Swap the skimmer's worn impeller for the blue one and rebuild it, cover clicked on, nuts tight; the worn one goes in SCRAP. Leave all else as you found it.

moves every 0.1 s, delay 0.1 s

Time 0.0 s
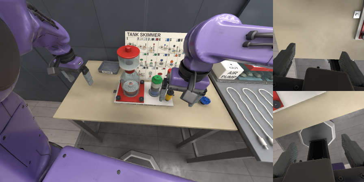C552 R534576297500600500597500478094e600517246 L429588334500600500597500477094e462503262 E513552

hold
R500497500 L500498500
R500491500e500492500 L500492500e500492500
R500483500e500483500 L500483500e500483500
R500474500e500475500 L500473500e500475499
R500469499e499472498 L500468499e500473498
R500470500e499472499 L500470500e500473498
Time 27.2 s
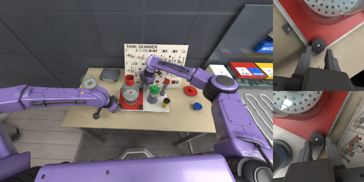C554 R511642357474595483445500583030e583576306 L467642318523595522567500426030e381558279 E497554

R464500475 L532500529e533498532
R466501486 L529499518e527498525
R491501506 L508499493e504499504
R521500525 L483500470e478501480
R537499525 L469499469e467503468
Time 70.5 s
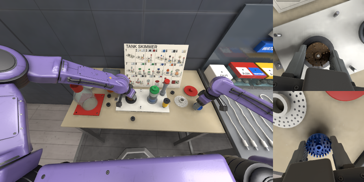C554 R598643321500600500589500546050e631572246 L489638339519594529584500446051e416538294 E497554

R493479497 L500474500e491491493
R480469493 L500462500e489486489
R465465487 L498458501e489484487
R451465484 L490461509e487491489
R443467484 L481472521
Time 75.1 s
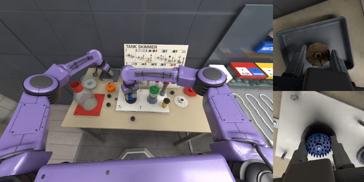C554 R488640339500600500589500546050e565569311 L444641397519594529584500446051e414569302 E497554

R500509500
R500504499
R500503499
hold
hold
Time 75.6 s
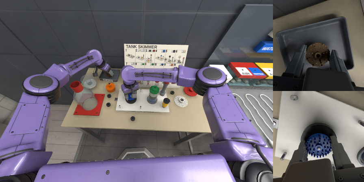C554 R489640338500600500589500546050e566568310 L444641396519594529584500446051e414569301 E497554

R500500500 L499495499
hold
hold
hold
hold
R500500500500500500521 L500499500500500500520
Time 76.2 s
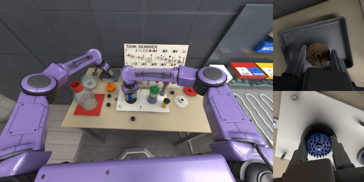C554 R489640338500600500589500546050e566568310 L443640396519594529584500446051e414568301 E497554

L501505501
hold
hold
hold
R500491500 L500496500
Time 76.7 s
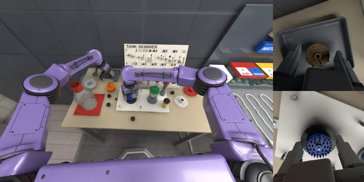C554 R489640338500600500589500546071e566568310 L444641396519594529584500446071e414568301 E497554

R500478499 L501490500
R504459498e507480498 L502485493499500501500
R510444496e514470495 L504484481496500503500
R522436492e523466492 L507484464491500506500
R535436488e536466487 L509485449487500508500
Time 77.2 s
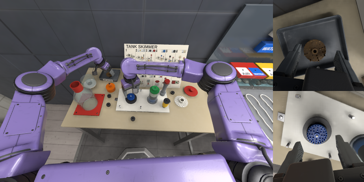C554 R492622337500600500589500546071e571558308 L445636391516596525584500446071e411562300 E497554

R550447484e550472481 L511486439485500509500
R562461483e558480476 L512487436484500510500
R571477484e565491470 L511490443485500509500
R576491486e565502466 L508492454487500508500
R578503490e564513462 L505496470491500505500
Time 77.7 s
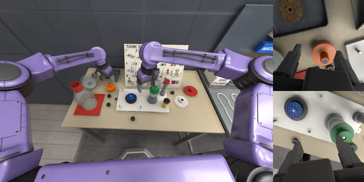C554 R518606331499600501589500546071e596551298 L449630367502600505584500446071e407549295 E497554

R578512494e558518459 L502498485
R576520498e552521457
R575526501e544523457 L500500499
R573532505e538526458
R571537508
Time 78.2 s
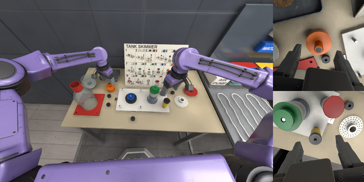C554 R551614330499600500589501546071e618560279 L450630363500600501584500446071e407547295 E497554

R566542510
R559547511
R546546510
R531542507
R517530504
